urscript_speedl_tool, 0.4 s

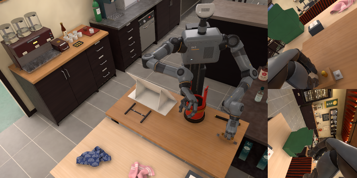R 179 898 736, -45 73 -51, 61 -17 -78, 48, tips 17 14 123, 26 79 124, 6 79 124, -13 41 67. L 511 1311 840, -1 100 -1, 41 1 91, 13, tips 17 -30 123, 24 -57 125, 6 -62 125, -13 -40 60. Base. Camera 1361, -8 68 73, 99 12 0

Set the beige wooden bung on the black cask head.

speedl(in_tool([0.000, 0.000, 0.000, 0.00, 0.00, 0.00]), a=5) # right
rq_move(126) # right
set_thumb([0.000, 0.000, 0.000]) # right
set_index([0.000, 0.000, 0.000]) # right
set_middle([0.000, 0.000, 0.000]) # right
set_ring([0.000, 0.000, 0.000]) # right
speedl(in_tool([0.001, -0.002, -0.065, 0.00, 0.00, 0.00]), a=5) # left
rq_move(255) # left
set_thumb([0.003, -0.014, -0.010]) # left
set_index([0.000, 0.007, -0.004]) # left
set_middle([0.000, 0.010, -0.006]) # left
set_ring([0.000, -0.002, -0.004]) # left
set_base([0.000, 0.000, 0.000])
